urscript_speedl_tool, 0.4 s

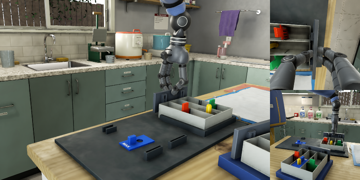R 152 225 912, -6 100 6, -65 -8 76, 6, tips 0 -15 176, 15 13 178, -15 14 178. Camera 333, 0 25 97, 100 -2 0

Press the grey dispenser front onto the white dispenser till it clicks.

speedl(in_tool([-0.001, -0.003, 0.023, 0.00, 0.00, 0.00]), a=5)
rq_move(255)
set_thumb([0.000, 0.000, 0.000])
set_index([0.000, 0.000, 0.000])
set_middle([0.000, 0.000, 0.000])
